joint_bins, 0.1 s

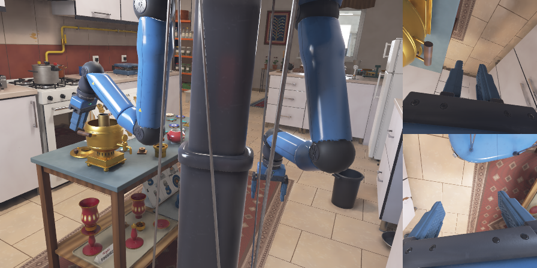R joints -18 -36 119 -2 -81 18, 207 -190 800, 5 0 -100, 0 100 0, 94. L joints 62 -4 128 -7 -105 16, 222 545 999, 5 37 -93, -99 15 0, 26. Torso joints 747. Base. Camera -800 -58 1330, 95 12 -30, 14 -99 5

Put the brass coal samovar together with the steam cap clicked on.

127 128 128 128 128 129 255 128 128 128 128 128 128 72 128 115 139 122
